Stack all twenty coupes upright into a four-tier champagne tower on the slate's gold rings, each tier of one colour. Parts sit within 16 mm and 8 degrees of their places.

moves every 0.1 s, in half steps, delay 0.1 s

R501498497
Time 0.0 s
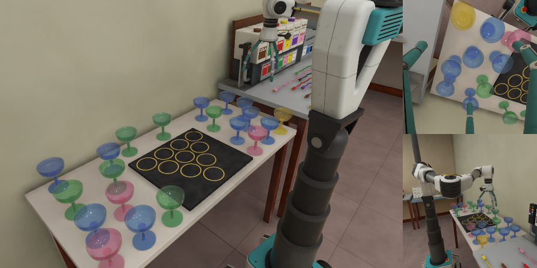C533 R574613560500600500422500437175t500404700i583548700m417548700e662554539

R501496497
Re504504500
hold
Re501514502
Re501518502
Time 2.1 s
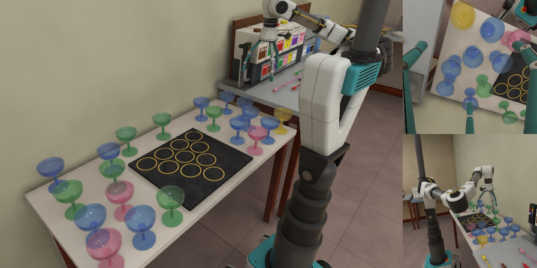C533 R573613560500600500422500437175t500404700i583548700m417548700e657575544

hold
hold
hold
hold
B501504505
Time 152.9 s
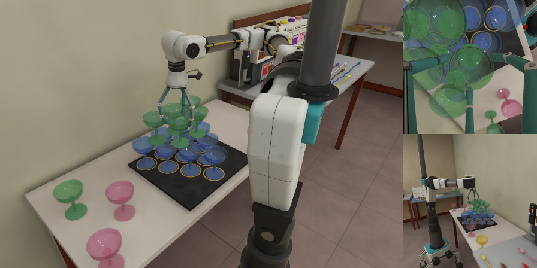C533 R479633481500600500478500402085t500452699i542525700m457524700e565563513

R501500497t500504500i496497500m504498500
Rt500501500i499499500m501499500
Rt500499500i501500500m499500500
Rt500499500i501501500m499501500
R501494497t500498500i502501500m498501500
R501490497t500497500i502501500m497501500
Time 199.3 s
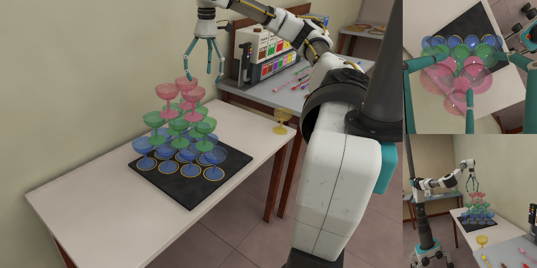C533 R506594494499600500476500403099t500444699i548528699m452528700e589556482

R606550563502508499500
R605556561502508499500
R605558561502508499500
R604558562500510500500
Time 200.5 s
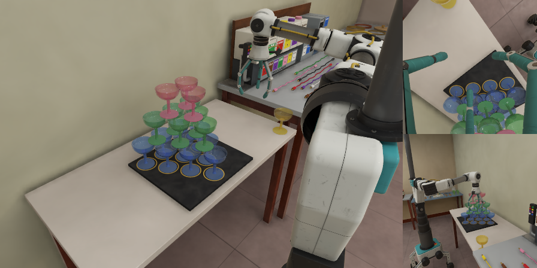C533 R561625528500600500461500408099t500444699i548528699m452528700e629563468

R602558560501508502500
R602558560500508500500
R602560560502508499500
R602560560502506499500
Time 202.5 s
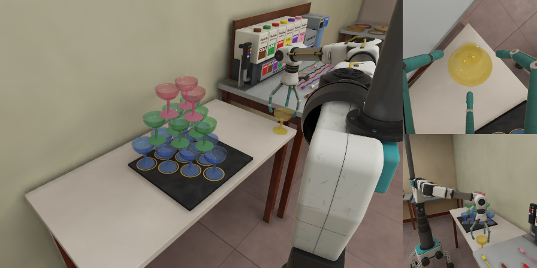C533 R604662555500600500455500411114t500436699i555532699m445532700e630566468

hold
hold
hold
R501498494t500504500i497498500m502499500
R501500494t500510500i492496500m507496500
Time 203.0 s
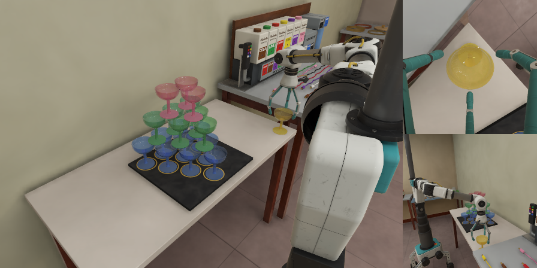C533 R604664555500600500455500411114t500436699i555532699m445532700e629566468

Rt500513500i489494500m510494500
R500500496t500513500i489494500m510494500
Rt500505500i491494500m510494500
R500492496t500505500i496497500m504498500
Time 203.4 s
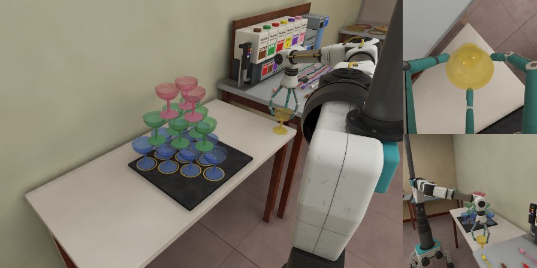C533 R604665555500600500455500411090t500450699i544526699m454526700e629566468

R502472496t500499500i501500500m501500500
R502448496t500505500i495497500m505498500
R500414496t500507500i491495499m508495499e510504494
R498390494m507495499e510506496
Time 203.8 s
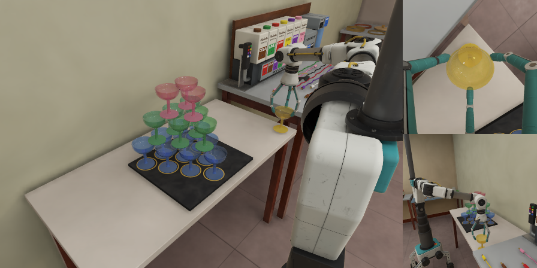C533 R604660555500600500455500411086t500451699i543525700m458525700e630565468

R500370496500498500500
R501362494500496500500
R497360495500494500500i493495499m507496499
R493360493500494500500
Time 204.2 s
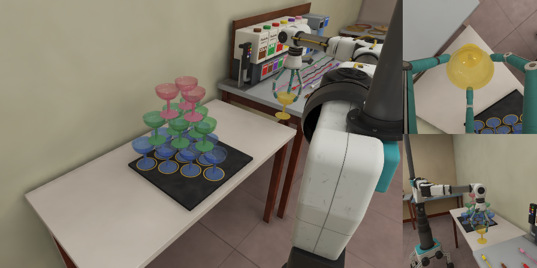C533 R604639555500600500456500410085t500452700i542525699m458524700e633566466

R484362486
R474366481500496500500
R457372473500494500500
R445382469499494498500
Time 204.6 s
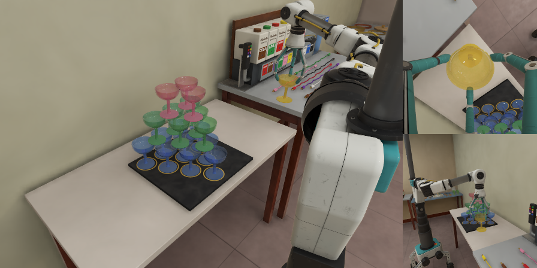C533 R601616553500600501458500409085t500452700i543525699m458524700e632564467

R445406469499494498500
R448432471
R457452473
R458458475498498501500
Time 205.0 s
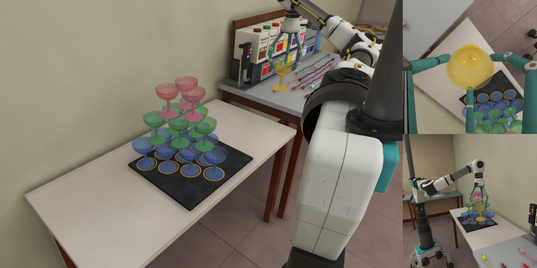C533 R591601549500600500461500408085t500452700i543525699m458524700e628563469

R451460472498496501500
R441460467
R433462462500496500500
R429464460500496500500
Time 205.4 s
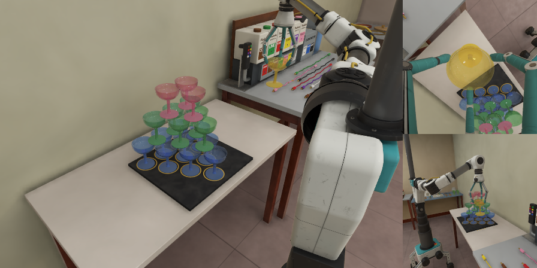C533 R584596545500600500463500407085t500452700i543525699m458524700e625561471

R427466459500496500500
R427470459498496501500
R429472460499496503500e479474508
R433476462501496502500e479478508
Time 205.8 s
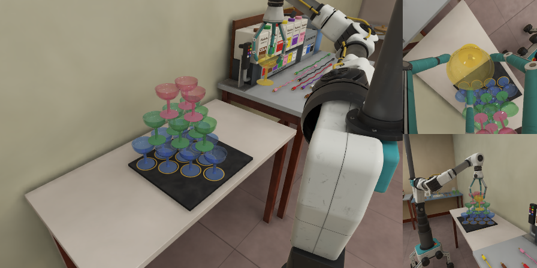C533 R570590538501600500465500406085t500452700i543525699m458524700e622556472

R440476465501496502500e478482510
R442478465e480478506
R438476466499496503500e483452499
R425472457501496502500e484412489
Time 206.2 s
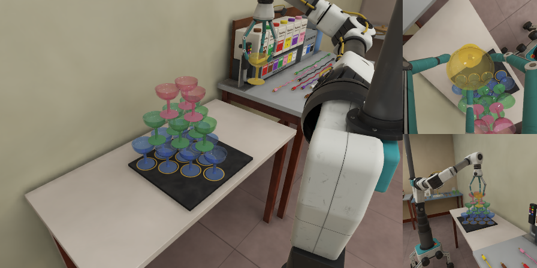C533 R559587533500600500467500406085t500452700i543525699m458524700e619552473

R411466450500494500500e473376479
R397462442500494500500e455378481
R386462440499494503500e442400487
R382464438499494503500e433418491
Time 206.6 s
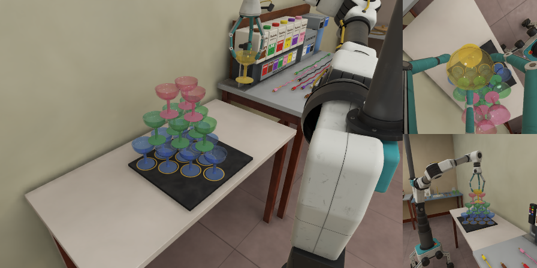C533 R543582525501600500470500405084t500452700i543525699m458524700e615533470

R383462439499494503500
R385462438499494503500
R385460438499494503500
R385462438
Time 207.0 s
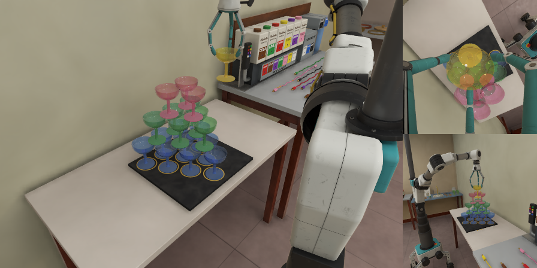C533 R522576515501600500474500404085t500452700i543525699m458524700e602518468

R385462438501496502500
R382464438501494502500
R385468438
R389474440498496501500
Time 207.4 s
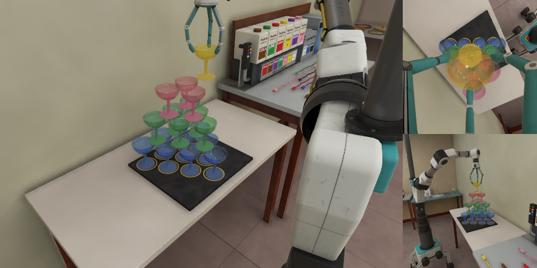C533 R502571505500600500477500403085t500452700i543525699m458524700e586508465

R399484446498496501500
R420498456
R444510467e458512505
R471510481e481518512
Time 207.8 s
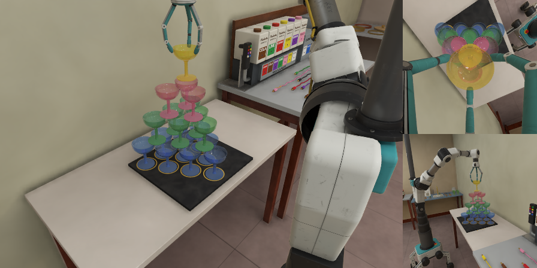C533 R486569497501600500479500402084t500452700i543525699m458524700e571503461

hold
hold
R502496496501500502500
hold
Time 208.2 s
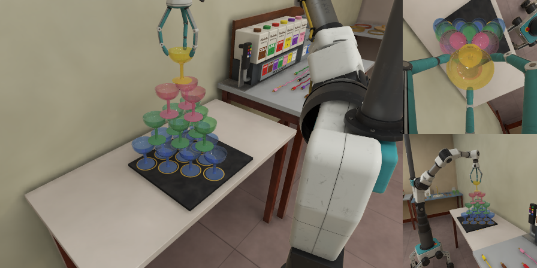C533 R482571495500600499479499402085t500452700i543525699m458524700e568505462

hold
R502508499
R502518499
R502526499
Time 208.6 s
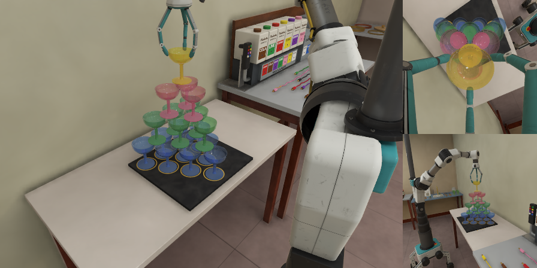C533 R482572495500600500479500402085t500452700i543525699m458524700e569505462

R502526496
R502516496i492496499
hold
hold
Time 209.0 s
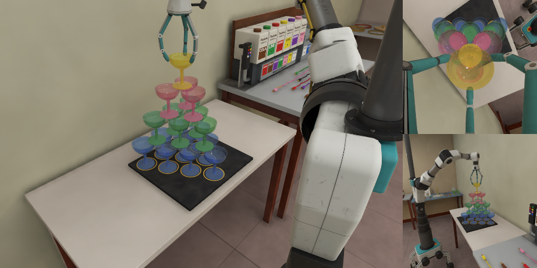C533 R482576495500600500479500402084t500452700i542525699m458524700e569506464

hold
R501498494t500504500i494497500m505497500
Rt500501500i498499500m502499500
Rt500499500i501500500m499500500
R501496497i501500500m499501500
R501494497t500498500i502501500m498501500
R501490497t500497500i502501500m498501500
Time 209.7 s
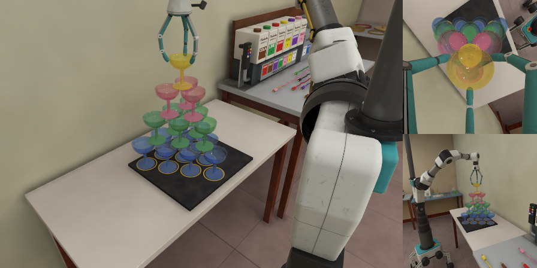C533 R482576495500600500479500402088t500451700i544526700m456525700e569507464

R502472496t500494500i505503500m495503500
R504454495t500494500i505502500
R513432487t500496500i503501500
R524424475
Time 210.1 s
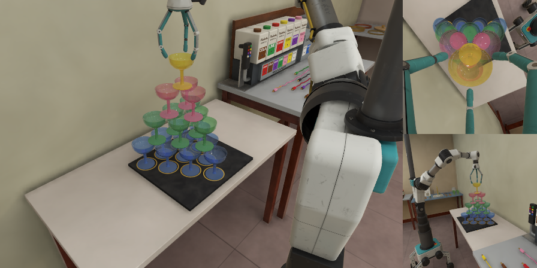C533 R482572495499600500479500402099t500445700i548529700m452528700e569506463

R546430454
R570446434
R584466420
R589478417
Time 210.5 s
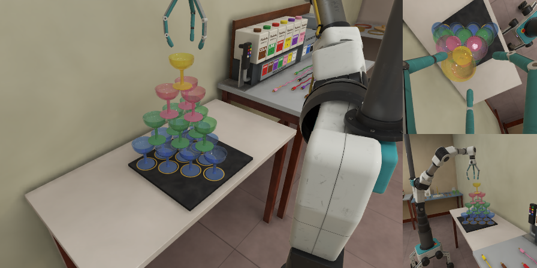C533 R489562489499600500479500402100t500444700i549528700m451528700e576502461

R577488427
R559492444
R535494466
hold
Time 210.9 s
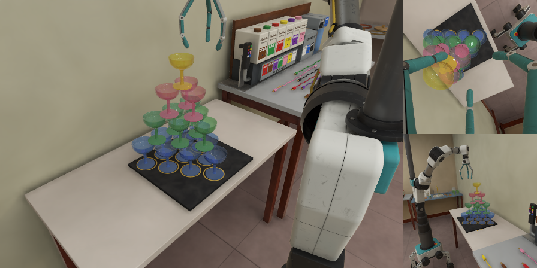C533 R502559477499600500479500402100t500444700i549528700m451528700e592503460

R505498492
hold
hold
hold
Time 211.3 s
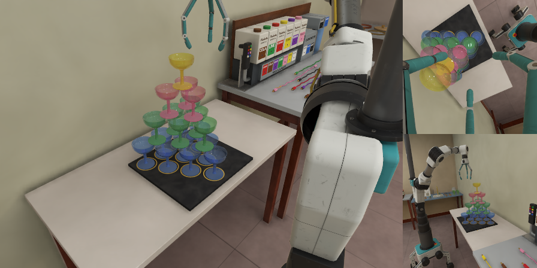C533 R504559475500600500479500402100t500444700i549528700m451528700e594504460

hold
hold
hold
hold
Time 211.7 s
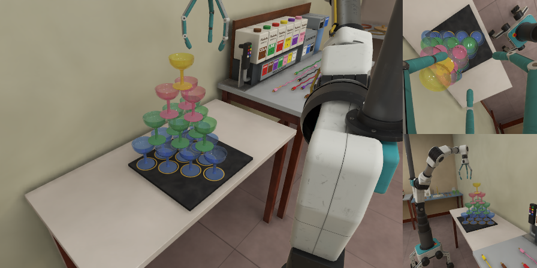C533 R504559475500600500479500402100t500444700i549528700m451528700e593504460

hold
hold
hold
hold
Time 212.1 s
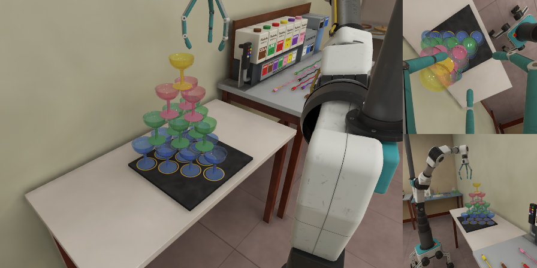C533 R504559475500600500479500402100t500444700i549528700m451528700e593504460

done
